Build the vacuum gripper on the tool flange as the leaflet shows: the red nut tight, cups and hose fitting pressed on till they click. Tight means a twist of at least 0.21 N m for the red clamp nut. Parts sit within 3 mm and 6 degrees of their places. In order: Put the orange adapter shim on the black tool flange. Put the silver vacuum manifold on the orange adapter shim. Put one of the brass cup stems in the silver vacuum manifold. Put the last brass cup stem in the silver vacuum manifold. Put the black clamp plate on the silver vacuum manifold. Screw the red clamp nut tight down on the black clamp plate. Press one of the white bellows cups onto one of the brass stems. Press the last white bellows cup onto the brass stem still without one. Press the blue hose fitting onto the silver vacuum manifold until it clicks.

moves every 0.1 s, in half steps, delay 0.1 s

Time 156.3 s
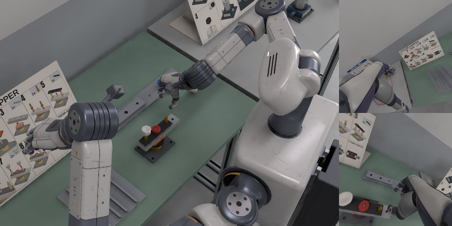C550 R516815535489599493443500582026t515518624i515575625m506544574r490540566l479539560e598750571 L454719408500600500587500451096t515512623i521394624m504394625r487393622l472396602e477733341

R558540603504510491500e588494495
R559540602504508491500e579490491
R558540603505508493500
R557542601504508494500
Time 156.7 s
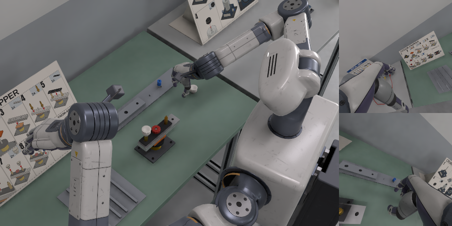C550 R529823557495600496449500586026t515518624i515575625m506544574r490540566l479539560e616749570 L454719408500600500587500451096t515512623i521394624m504394625r487393622l472396602e477733341

R553546594504508494500
R549554583504506494500
R537558564503504496500
R523558540502504499500
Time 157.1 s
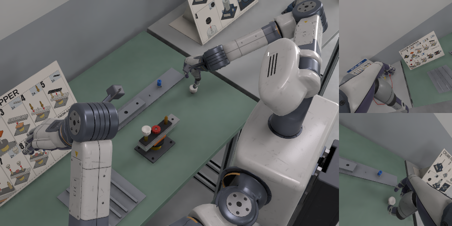C550 R540833576499600499453501588026t515518624i515575625m506544574r490540566l479539560e627749568 L454719408500600500587500451096t515512623i521394624m504394625r487393622l472396602e477733341

R508542516
R502520504
R500504500502500499500
hold
